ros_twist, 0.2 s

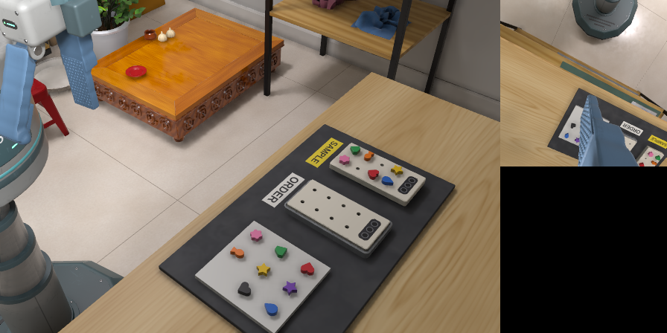R 462 -45 300, 0 0 -100, 0 100 0, 90. Camera 885 -396 660, -35 64 -68, 88 48 0

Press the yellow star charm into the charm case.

twist: {linear: {x: 0.000, y: 0.000, z: 0.000}, angular: {x: 0.00, y: 0.00, z: 0.00}}
gripper: {position: 0.050}
